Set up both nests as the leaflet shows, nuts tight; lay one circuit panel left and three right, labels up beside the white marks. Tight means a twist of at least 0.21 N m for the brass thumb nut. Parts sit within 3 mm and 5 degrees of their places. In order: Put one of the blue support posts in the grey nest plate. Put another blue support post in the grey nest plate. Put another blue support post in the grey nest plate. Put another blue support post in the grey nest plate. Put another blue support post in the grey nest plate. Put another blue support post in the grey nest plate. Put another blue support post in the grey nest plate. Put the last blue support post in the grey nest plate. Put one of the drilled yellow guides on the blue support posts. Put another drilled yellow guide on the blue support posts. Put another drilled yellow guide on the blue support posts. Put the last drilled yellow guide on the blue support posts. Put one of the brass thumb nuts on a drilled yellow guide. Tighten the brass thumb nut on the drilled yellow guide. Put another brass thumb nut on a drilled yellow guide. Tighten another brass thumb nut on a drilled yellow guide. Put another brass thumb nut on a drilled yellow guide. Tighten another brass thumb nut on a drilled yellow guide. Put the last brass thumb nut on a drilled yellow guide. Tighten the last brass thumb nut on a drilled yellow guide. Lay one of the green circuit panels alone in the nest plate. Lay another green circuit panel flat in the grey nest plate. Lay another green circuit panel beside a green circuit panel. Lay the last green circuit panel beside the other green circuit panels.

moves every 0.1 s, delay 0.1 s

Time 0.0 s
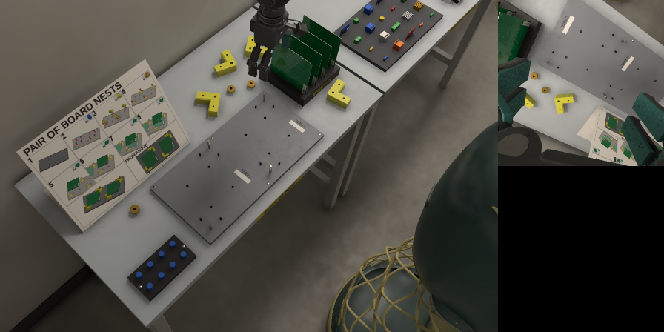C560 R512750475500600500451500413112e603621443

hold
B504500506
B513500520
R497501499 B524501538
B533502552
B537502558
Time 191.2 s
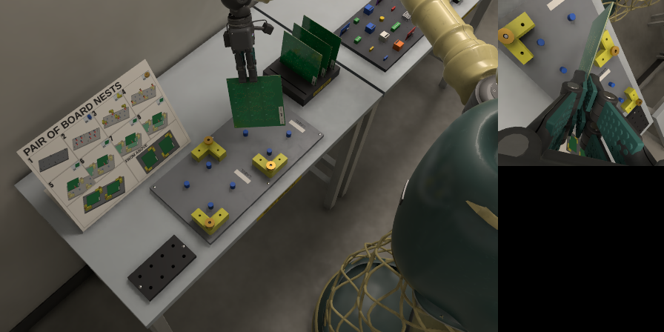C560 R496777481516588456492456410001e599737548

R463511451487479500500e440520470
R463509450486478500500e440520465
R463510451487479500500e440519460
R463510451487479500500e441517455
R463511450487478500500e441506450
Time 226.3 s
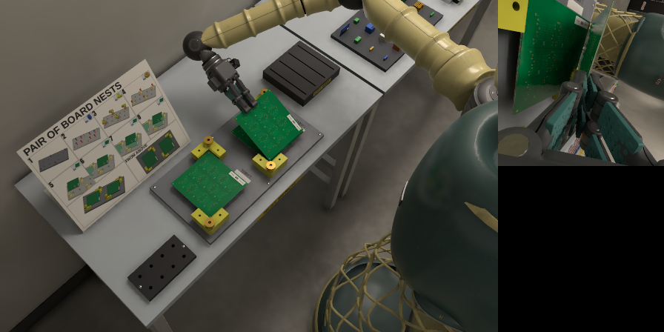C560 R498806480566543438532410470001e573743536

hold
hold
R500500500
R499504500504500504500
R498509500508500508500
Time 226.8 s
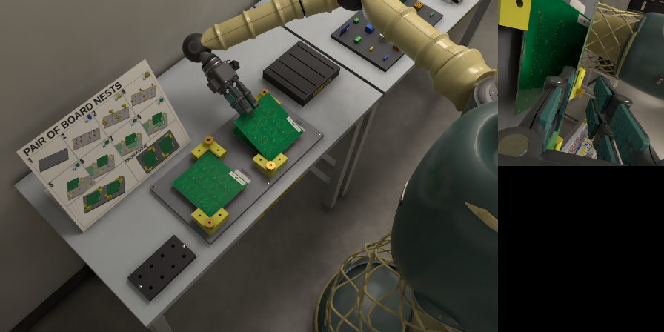C560 R497807480566543438532410470026e572744535

R497512499512500513500
R497514499514500515500e511487507
R497513499514500515500e511490507
R497512498513500514500
R496510497511500512500
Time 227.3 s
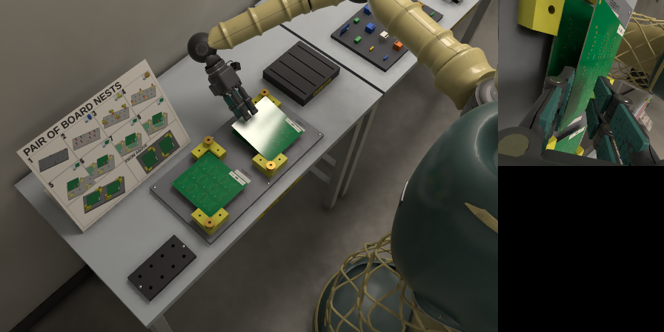C560 R496814480553568450550427453026e576738538

R496508496509500510500
R497508495506501507500
R497506496503501504500
R496504498
R495503500
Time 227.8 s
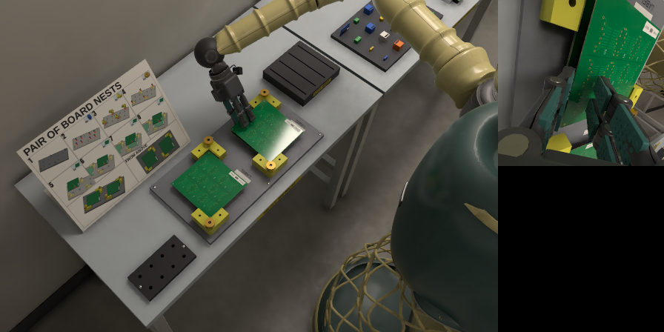C560 R494819478542582461560443444026e578735539

R496502501
R496501503
R496501504
R495500504
hold
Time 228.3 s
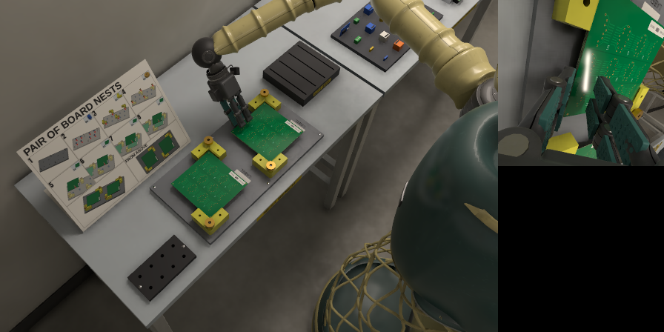C560 R492820479541582461560443444026e577735538

hold
hold
hold
R499493501e502499501
R497484502501500500504e502496501
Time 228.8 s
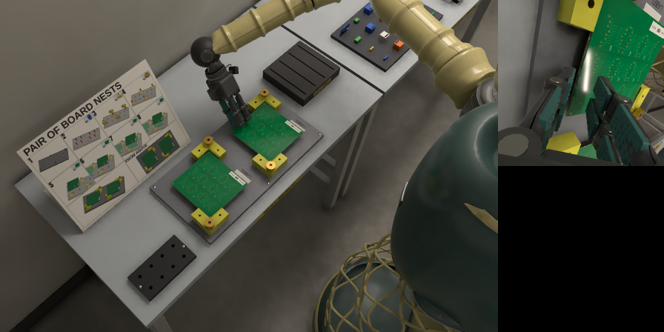C560 R491820480541582461560443444026e576735538

R495470504e503487501
R495458504502500502529e505479502
R496449503507500507500e513469505
R497445502512500513540e517464506
R499446501513499515500e520464506
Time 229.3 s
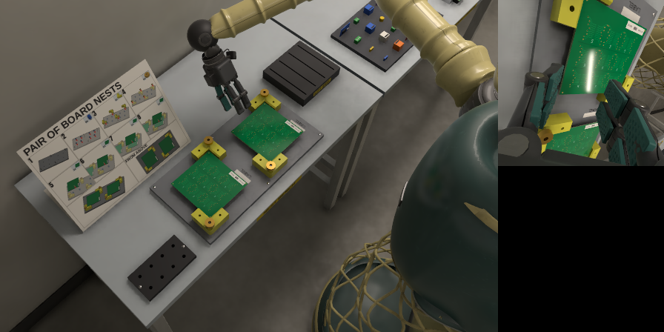C560 R489803482537586465562449441057e579727539

R500451500512499513521e518467504
R499465500509500510500e513476502
R499479500506500506500e508487501
R500490500
hold
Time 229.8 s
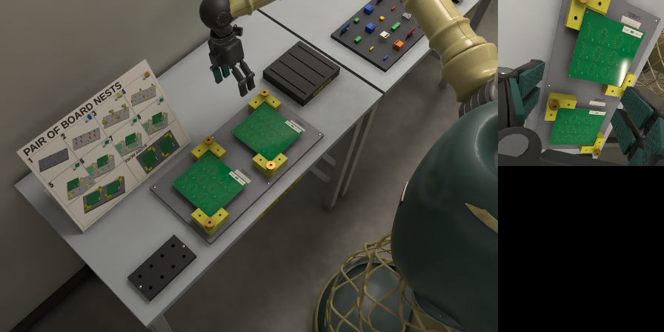C560 R488781482518597483571476434090e588712541

R500500499500500500500
hold
hold
R500500500
hold
hold
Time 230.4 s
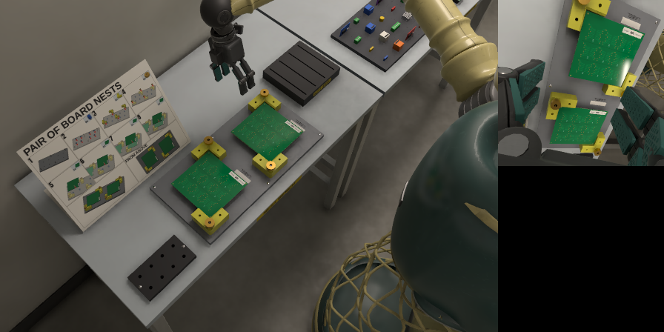C560 R488780483517597484571476434090e588712541

hold
hold
hold
hold
hold
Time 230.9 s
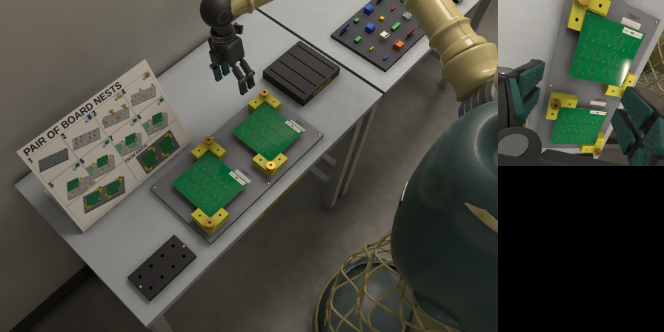C560 R488780483517597484571476434090e588712541

hold
hold
hold
hold
hold
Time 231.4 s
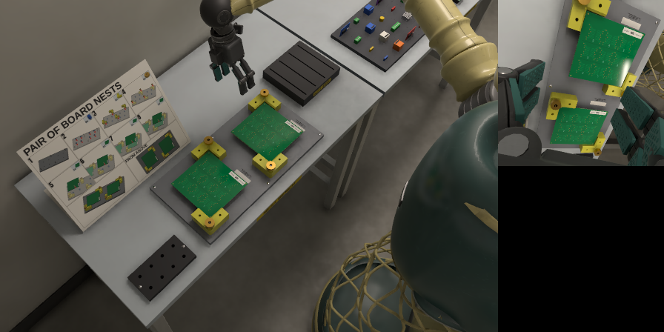C560 R488780483517597484571476434090e588712541

done
